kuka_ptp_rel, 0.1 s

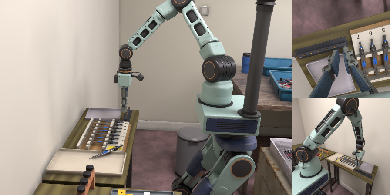R joints 57 40 42 113 -39 42 9, 444 -183 877, 1 1 -100, 2 100 1, 13. Torso joints 366. Base. Camera 300 1355 1471, 2 -94 -33, -100 -3 4

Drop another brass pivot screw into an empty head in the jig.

PTP_REL {A1 -0.16, A2 0.85, A3 -0.88, A4 -0.18, A5 -0.61, A6 -0.78, A7 -0.12}
